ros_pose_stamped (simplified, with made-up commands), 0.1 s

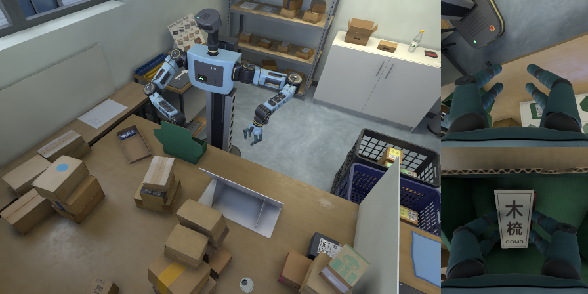R 443 -45 37, 0 -1 -100, 4 100 -1, 47, tips 19 -32 130, 19 32 131, -19 32 131, -19 -32 131. L 327 376 159, 0 -18 -98, 49 86 -16, 39, tips 18 27 131, 19 -28 131, -19 -28 131, -19 28 131. Base. Camera 1391 591 1186, -65 -25 -72, -39 92 3
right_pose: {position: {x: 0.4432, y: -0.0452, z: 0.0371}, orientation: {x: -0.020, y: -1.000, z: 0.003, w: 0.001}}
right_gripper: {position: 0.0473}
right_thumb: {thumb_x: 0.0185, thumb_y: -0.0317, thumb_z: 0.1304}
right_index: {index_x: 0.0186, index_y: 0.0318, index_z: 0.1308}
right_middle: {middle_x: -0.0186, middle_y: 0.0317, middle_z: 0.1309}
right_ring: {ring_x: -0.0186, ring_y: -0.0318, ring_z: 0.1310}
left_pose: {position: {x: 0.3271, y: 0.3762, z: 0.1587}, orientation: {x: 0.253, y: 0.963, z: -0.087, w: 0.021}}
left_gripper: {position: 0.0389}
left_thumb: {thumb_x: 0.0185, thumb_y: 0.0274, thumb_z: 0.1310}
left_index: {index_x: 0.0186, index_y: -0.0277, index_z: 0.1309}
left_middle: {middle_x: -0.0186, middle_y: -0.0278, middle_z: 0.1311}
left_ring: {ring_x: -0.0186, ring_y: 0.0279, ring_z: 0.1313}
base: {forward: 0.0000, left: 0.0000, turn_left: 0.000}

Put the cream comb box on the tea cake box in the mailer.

right_pose: {position: {x: 0.4431, y: -0.0453, z: 0.0356}, orientation: {x: -0.020, y: -1.000, z: 0.002, w: 0.000}}
right_gripper: {position: 0.0534}
right_thumb: {thumb_x: 0.0185, thumb_y: -0.0357, thumb_z: 0.1304}
right_index: {index_x: 0.0186, index_y: 0.0358, index_z: 0.1308}
right_middle: {middle_x: -0.0186, middle_y: 0.0357, middle_z: 0.1309}
right_ring: {ring_x: -0.0186, ring_y: -0.0358, ring_z: 0.1310}
left_gripper: {position: 0.0393}
left_thumb: {thumb_x: 0.0185, thumb_y: 0.0275, thumb_z: 0.1310}
left_index: {index_x: 0.0186, index_y: -0.0276, index_z: 0.1310}
left_middle: {middle_x: -0.0186, middle_y: -0.0283, middle_z: 0.1311}
left_ring: {ring_x: -0.0186, ring_y: 0.0288, ring_z: 0.1311}
